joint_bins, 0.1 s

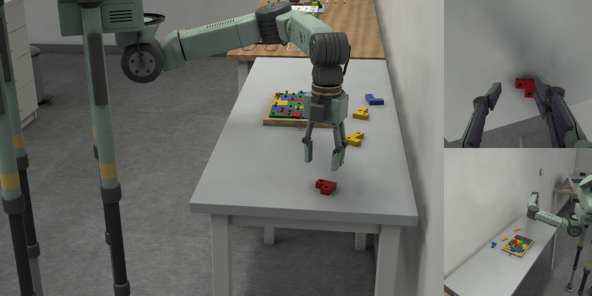R joints 9 104 89 87 76 92 -141, 562 -447 68, -1 1 -100, 71 -71 -1, 57. Torso joints 569. Base. Camera 44 -1704 662, 21 90 -39, 97 -23 -2

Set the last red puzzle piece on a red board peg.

132 127 129 124 129 128 130 121 128 128 128 128
